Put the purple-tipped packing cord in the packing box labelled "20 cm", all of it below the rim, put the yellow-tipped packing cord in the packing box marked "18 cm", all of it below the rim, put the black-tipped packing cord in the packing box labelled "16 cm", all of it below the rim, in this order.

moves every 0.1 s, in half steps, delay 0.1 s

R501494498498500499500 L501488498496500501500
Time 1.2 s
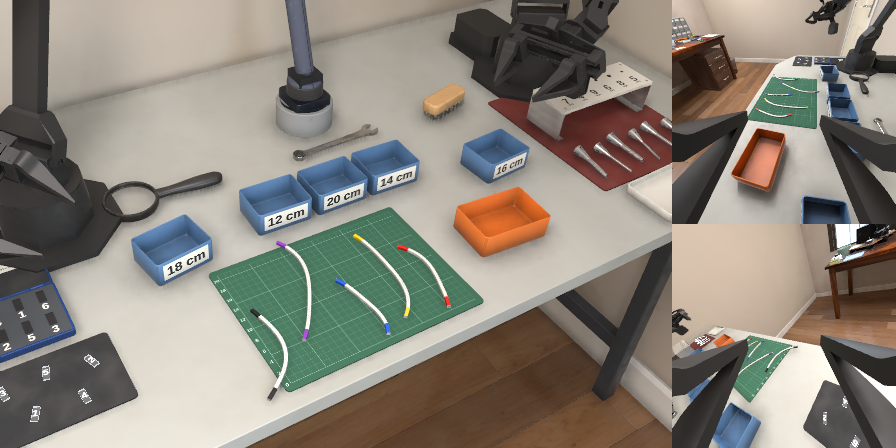C541 R432645410593531479470531410066 L567648494435540435436518575066

R507494504495492505500
R517494513490480512500
R525492522486468521500
R530490527483462524500
R532488532480458526500
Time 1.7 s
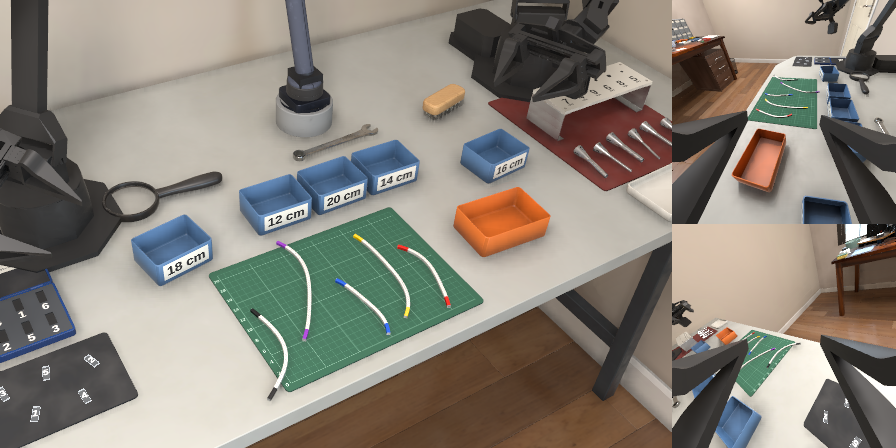C541 R434646412593535486475528407066 L567648494435539435436518575066

R534488533480456527500
R534486533478456527500
R534486533478456527500
R532488532478456525500
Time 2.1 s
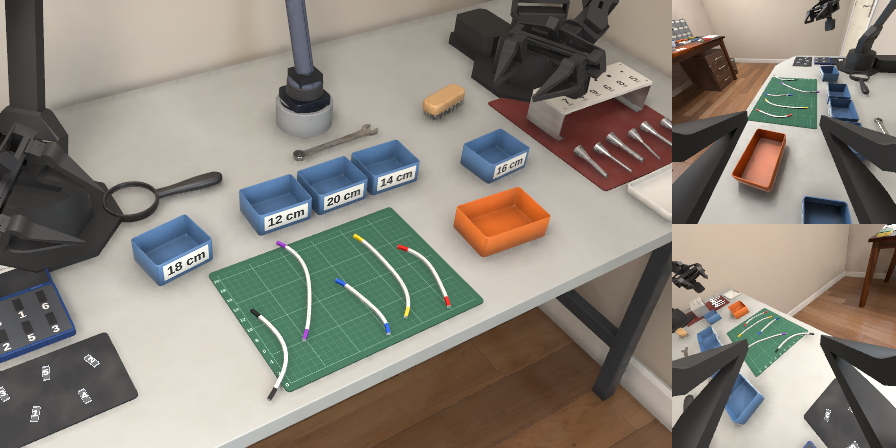C541 R439646417588547504493519402066 L567648494435539435436518575066

R531488532478456525500
R531490530476456524500
R531490530475456522500
R532492528472456519500
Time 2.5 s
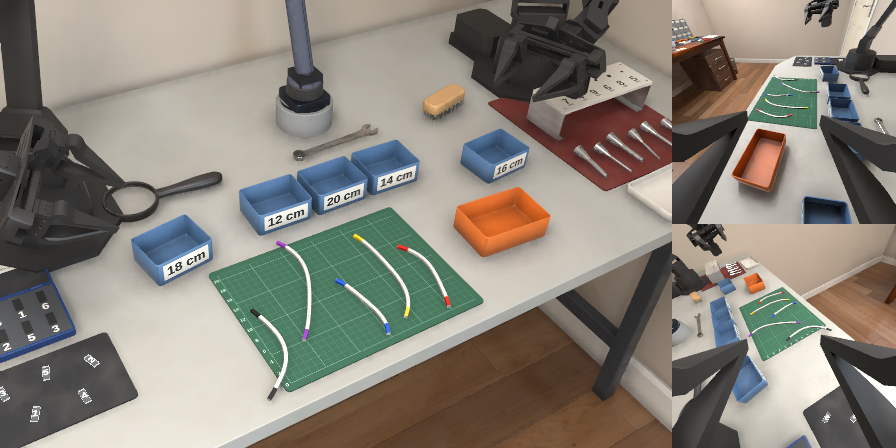C541 R443647422578560519515512402066 L567648494435539435436518575066

R530494525470456517500
R531494523469456514500
R531496523470456512500
R531496523470456512500
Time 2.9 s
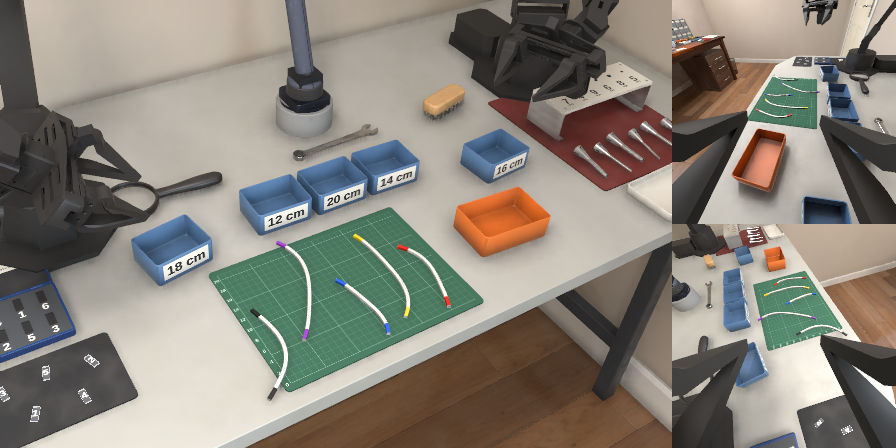C541 R448648426565570529537504407066 L567648494435539435436518575066

R531498523471456513500
R531498521471456513500
R532500519471456513500
R532504519474456511500
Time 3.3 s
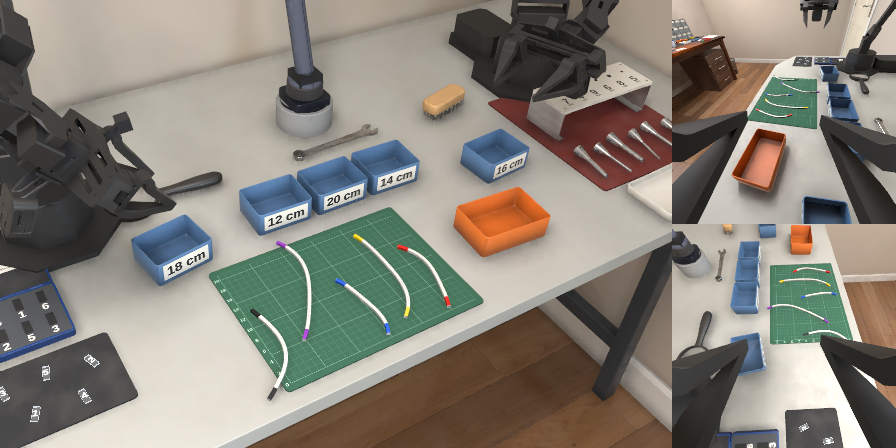C541 R452649431552579532558495419066 L567648494435539435436518575066

R532506518474454511500
R534508518474454509500
R534508518473454507500
R534508520472454503500
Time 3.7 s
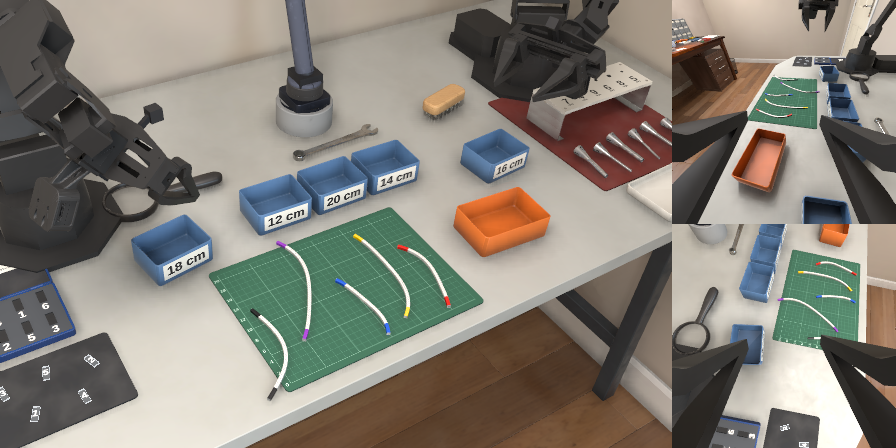C541 R456651434538586533576491436066 L567648494435539435436518575066

R534508520473454501500
R534510520473454501500
R534510518473454501500
R536512519473454501500
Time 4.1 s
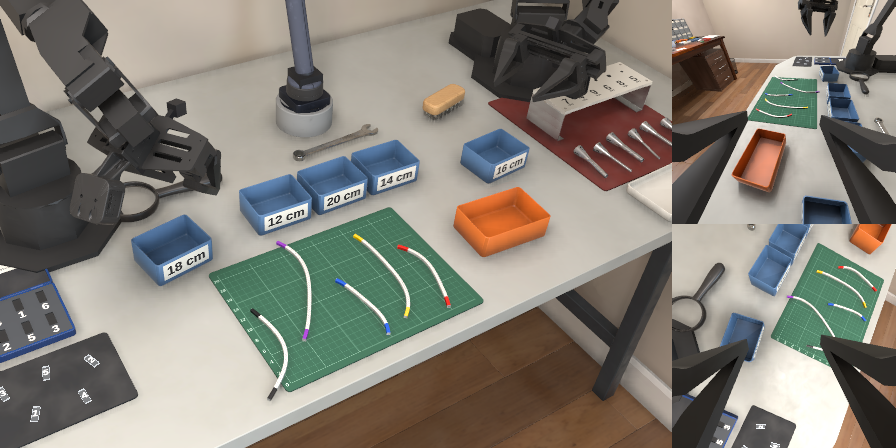C541 R460653438528591529590485458066 L567648494435539435436518575066

R536512519473454501500
R536512519473454501500
R536514519473454501500
R536516519473454501500
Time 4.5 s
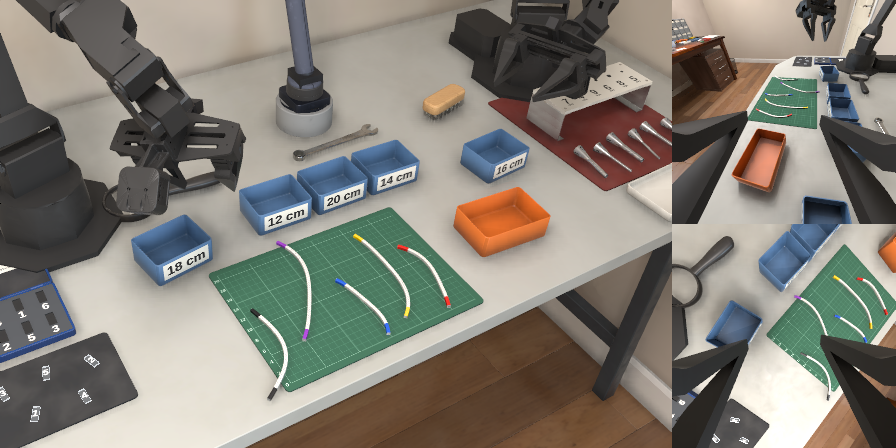C541 R464656442520595522597483484066 L567648494435539435436518575066

R536516519475454499500
R536516519476454497500
R536516519476454495500
R536518519475454493500
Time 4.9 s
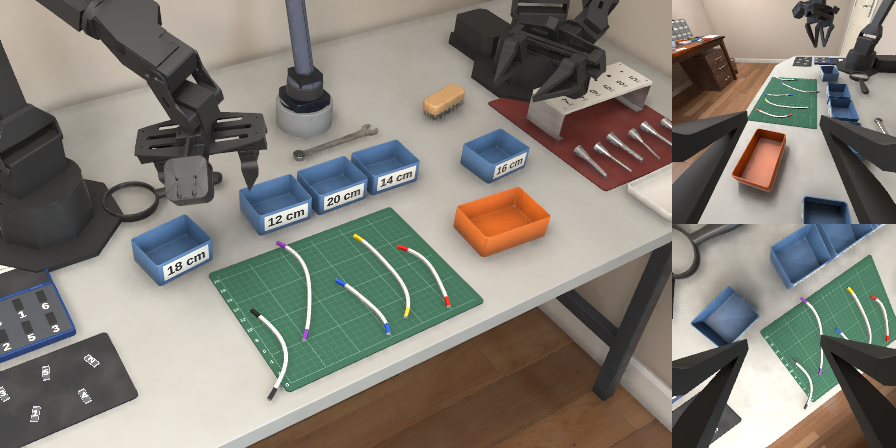C541 R469660445514598514598484510066 L567648494435539435436518575066

R536522519477452493500
R533526522477452493500
R531528523479452494500
R530528525477454493500
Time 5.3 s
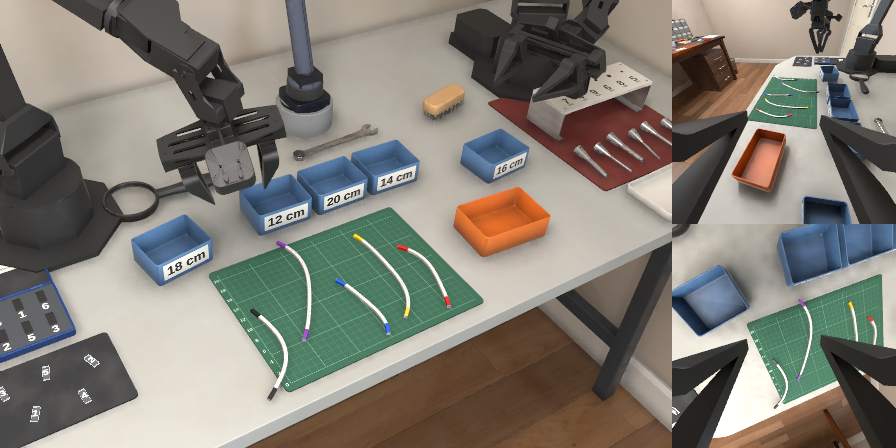C541 R474663448515599505592484537066 L567648494435539435436518575066

R530528525479454494500
R531530523479452494500
R529530523479452494500
R529530523477452493500
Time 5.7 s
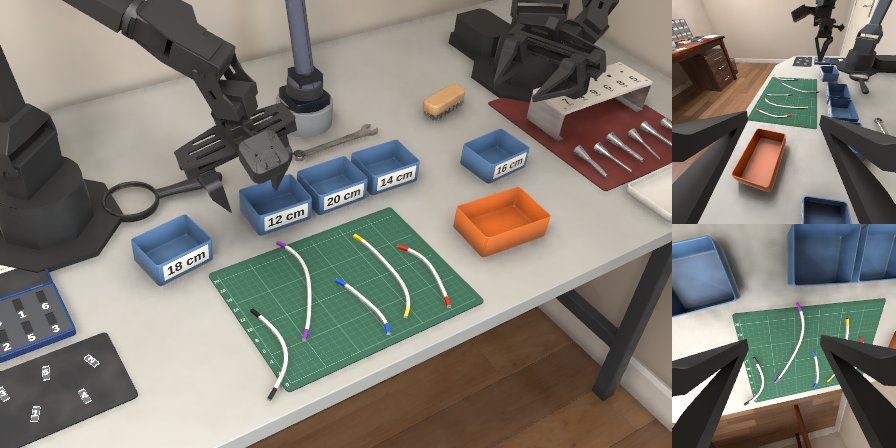C541 R479667451518598498579487560066 L567648494435539435436518575066

R530532525477454493500
R528548525481462495500
R528570525488474497500
R521570521
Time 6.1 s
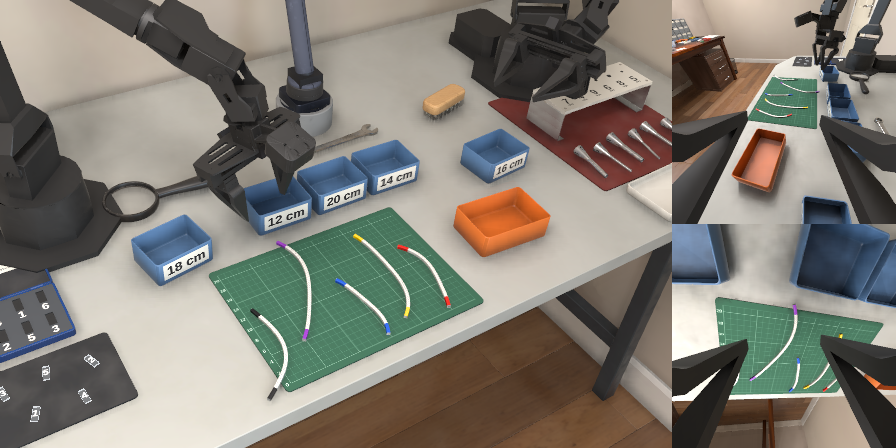C541 R483672455522597491562493578066 L567648494435539435436518575066

R513550514
hold
hold
R504504501498498499468
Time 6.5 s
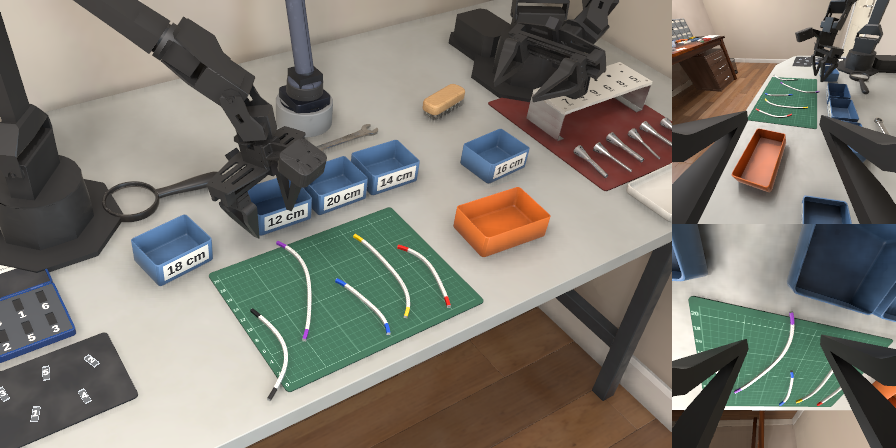C541 R485681457523597491557494582066 L567648494435539435436518575066

R510510501496498499500
R518518503494496498500
R526524503494494498500
R530526504494492498500
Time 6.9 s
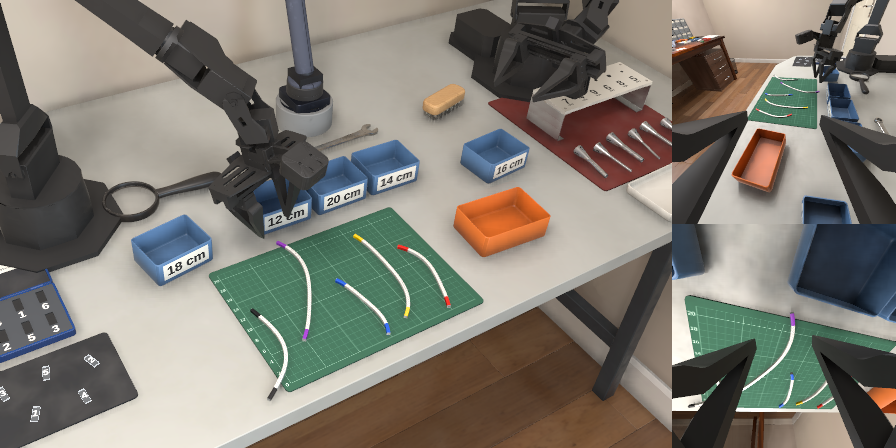C541 R486683457523597489556496582046 L567648494435539435436518575066

R534524504493492496500
R536522504493492494500
R534524504493492494500
R532524505
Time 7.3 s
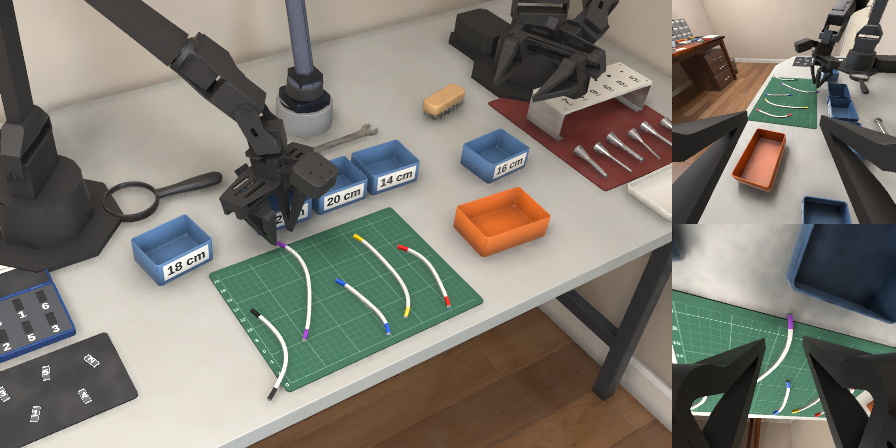C541 R489688457523596487553499585034 L567648494435539435436518575066

R526526503
R520524504
R516516502
hold
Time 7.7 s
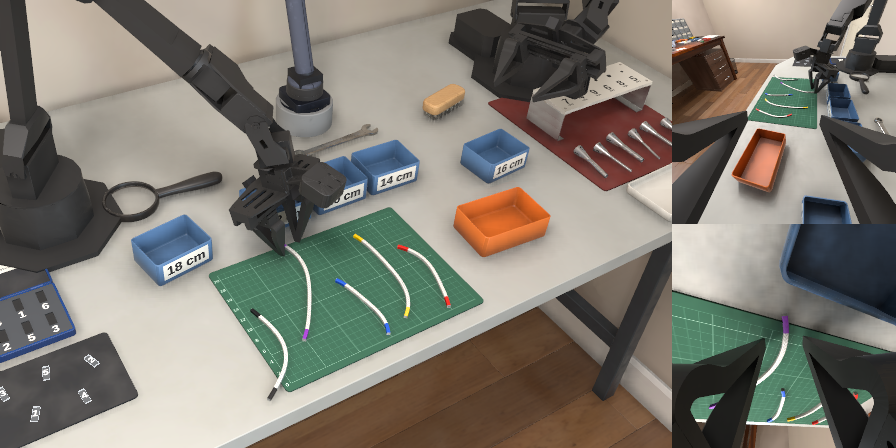C541 R492693458524596486551500586034 L567648494435539435436518575066

R510502501499498498500
hold
hold
R510502501499498498465
hold
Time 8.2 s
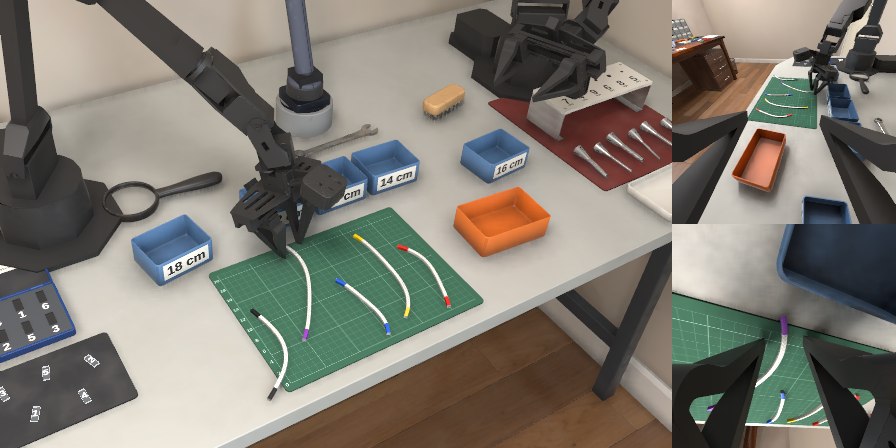C541 R492693458524596485552500586035 L567648494435539435436518575066

hold
hold
hold
R506488500499500496500
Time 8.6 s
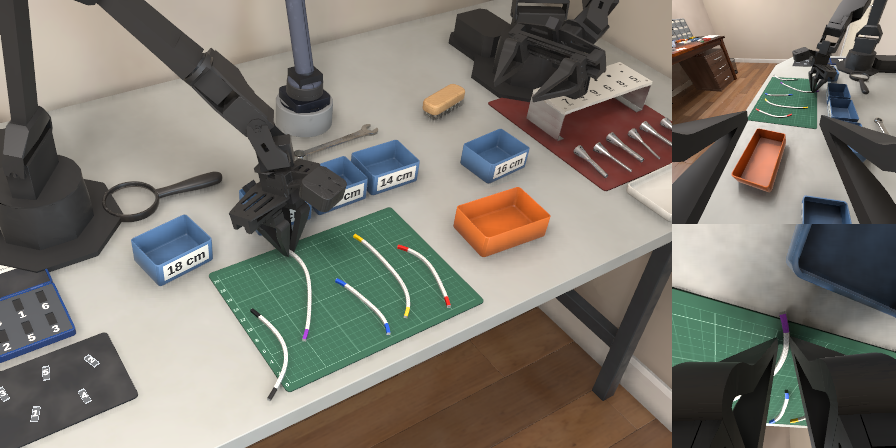C541 R491693456523596484552502586007 L567648494435539435436518575066

R508488502499498496505
hold
hold
hold
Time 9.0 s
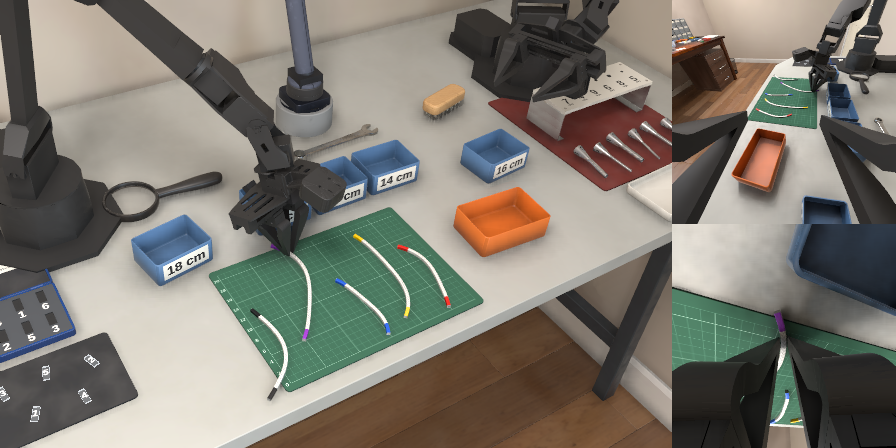C541 R491693456523596484552502585007 L567648494435539435436518575066

R506488500499500496493
hold
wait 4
R509456492
R509424482499498496500
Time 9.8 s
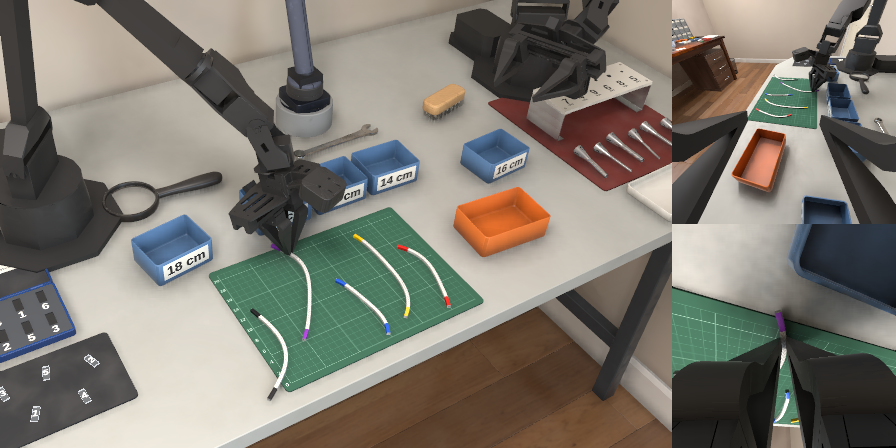C541 R491693456523596484552502585003 L567648494435539435436518575066

R517392463499490496500
R526372445498484491500
R527364427498478491500
R527362414498476491500
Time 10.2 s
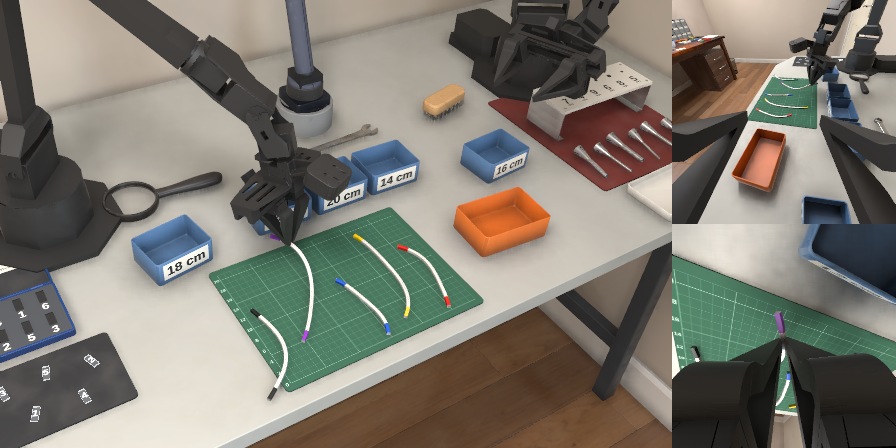C541 R492685453521597485547504588003 L567648494435539435436518575066

R527362406498476491500
R528362402498476491500
R528364402496474491500
R527364406496474491500
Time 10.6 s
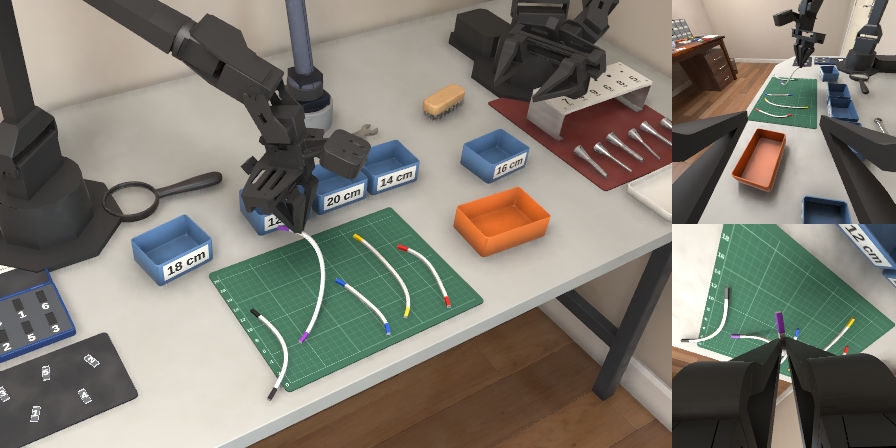C541 R495668439523597488533504594003 L567648494435539435436518575066

R518368437498474493500
R510378472497474495500
R505394512499474498500
R503406542497472495500
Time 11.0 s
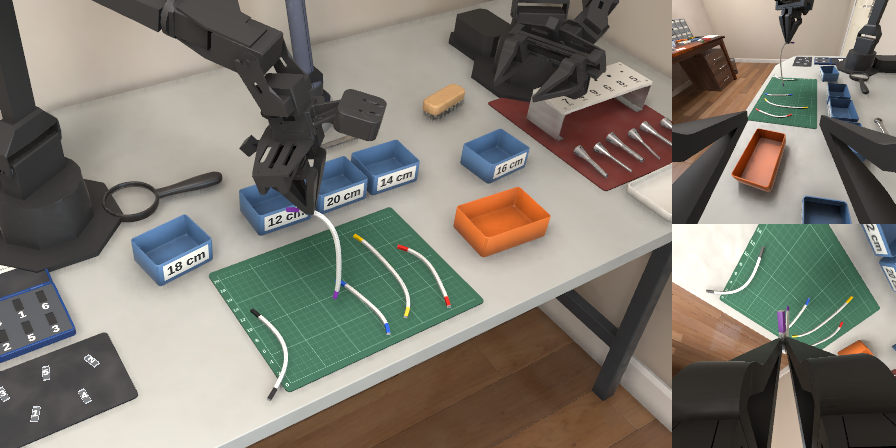C541 R498650428526596491518505598003 L567648494435539435436518575066

R503418571497472495500
R503426599496470493500
R503438621496470491500
R500450637494470490500
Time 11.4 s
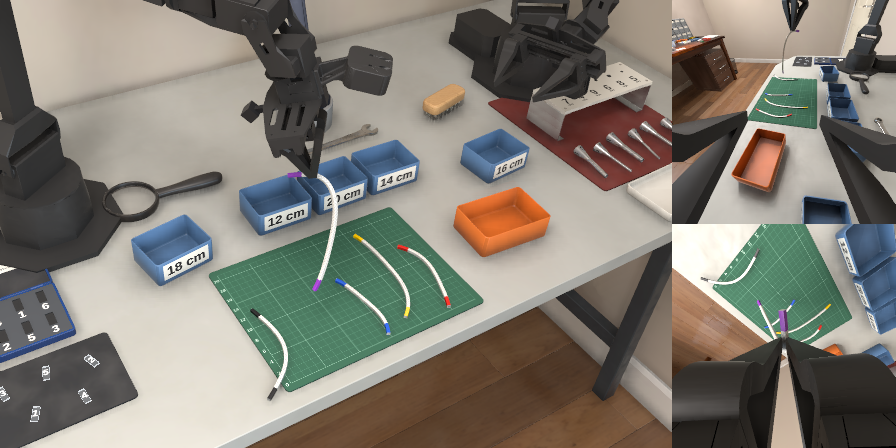C541 R498642437525597495503504600003 L567648494435539435436518575066

R497462649496470491500
R492470654496470493500
R492472652496468493500
R492474645496468493500
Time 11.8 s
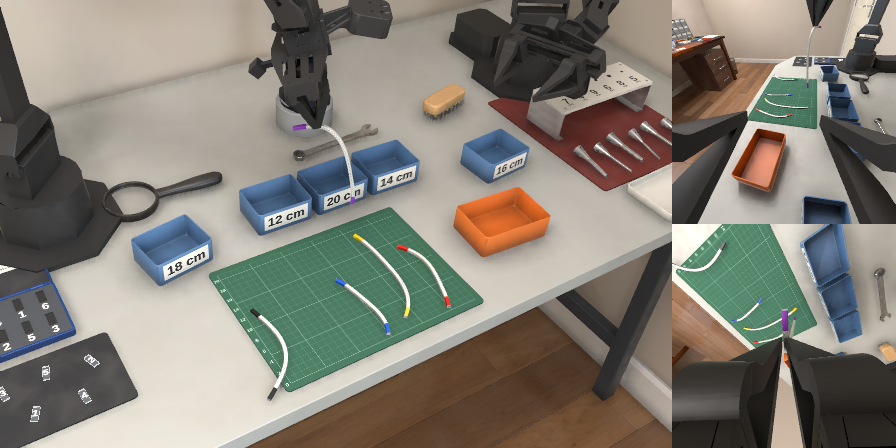C541 R499639458526596498488506599003 L567648494435539435436518575066

R492474631498468493500
R492476614498470493500
R493476591498470493500
R496476572498472493500
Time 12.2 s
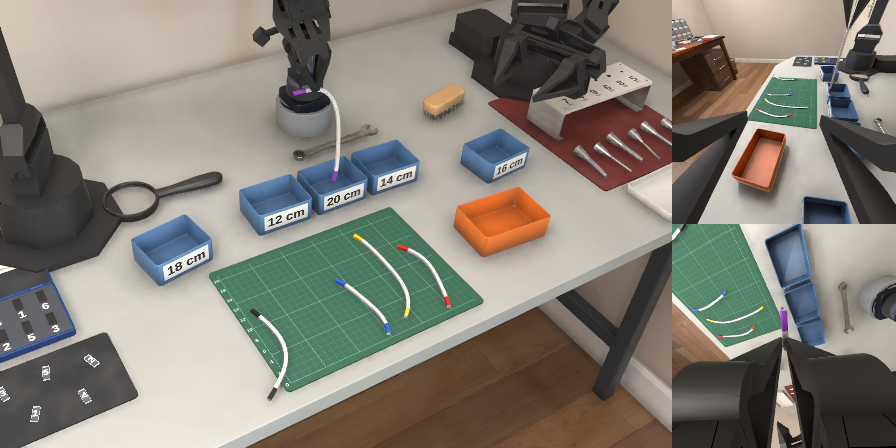C541 R499639479527596501471507595003 L567648494435539435436518575066

R499476548500478494500
hold
hold
R502482507501498496500
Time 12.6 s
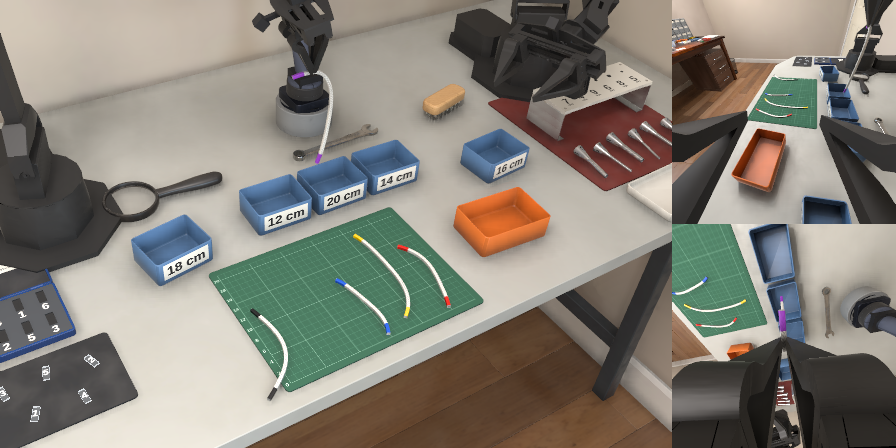C541 R498638488527596503460509591003 L567648494435539435436518575066

hold
hold
hold
hold
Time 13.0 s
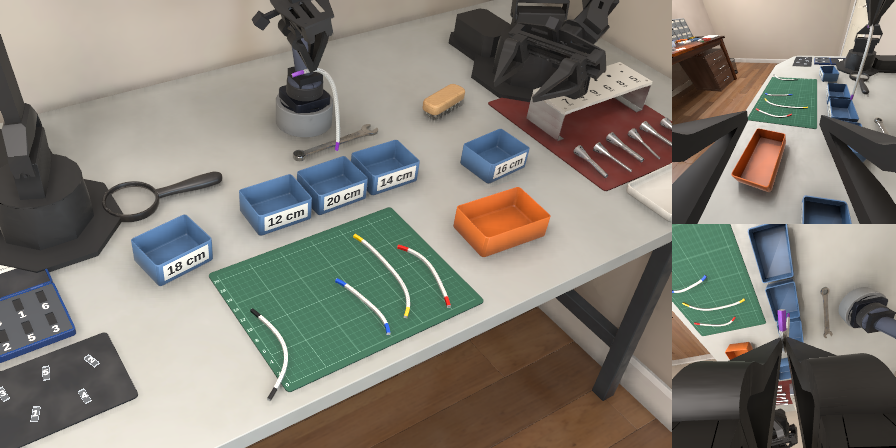C541 R498638488527596503459509591003 L567648494435539435436518575066

hold
hold
hold
hold
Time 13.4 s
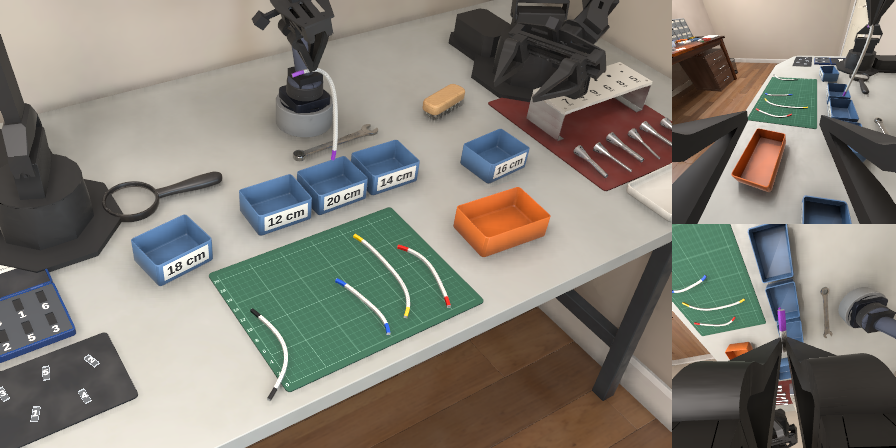C541 R498638488527596503459509591003 L567648494435539435436518575066

hold
hold
hold
hold
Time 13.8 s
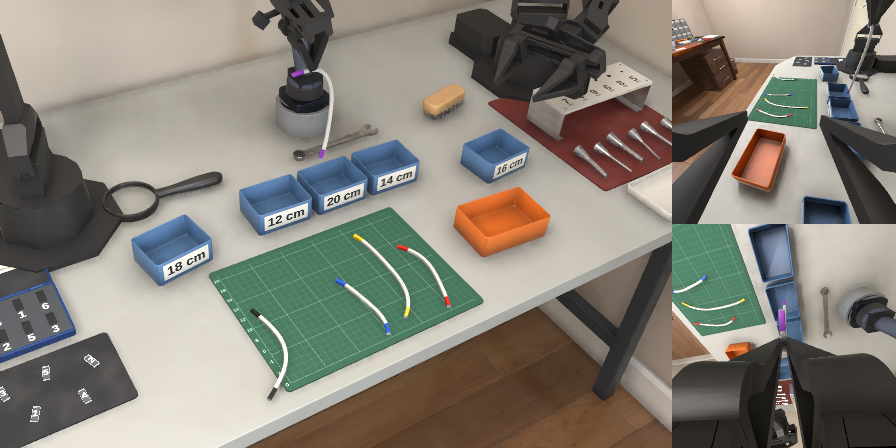C541 R498637488527596503459509591003 L567648494435539435436518575066

hold
hold
hold
hold
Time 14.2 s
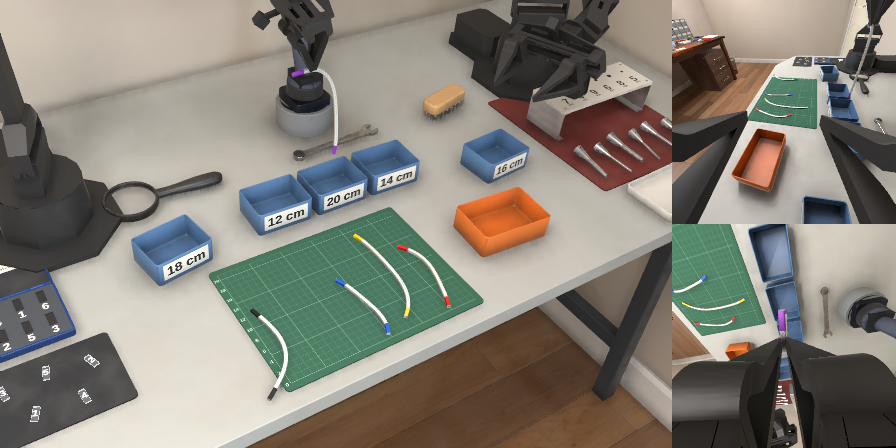C541 R498637488527596503459509591003 L567648494435539435436518575066

hold
hold
hold
hold
